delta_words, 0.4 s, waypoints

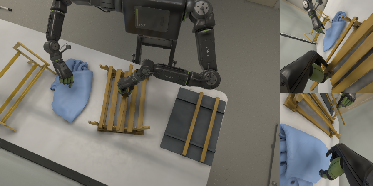R -446 1159 644, -27 90 -34, 78 0 -62, 34, tips 15 13 125, 15 80 125, 6 43 75, -10 40 67, -21 39 60. L -93 1099 538, -10 91 -41, 99 3 -16, 7, tips 15 -31 124, 15 -60 126, 6 -45 63, -10 -43 56, -22 -41 51. Base. Camera 2009, -1 90 44, 100 1 0

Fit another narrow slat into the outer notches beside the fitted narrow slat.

R right 0 tipaway 0 close 1t500500500i500500500m500500500r500500499l500500499 L left 113 down 7 away 32 ccw 3 close 7t502482494i503518493m500500500r500500500l500500500 B500500500
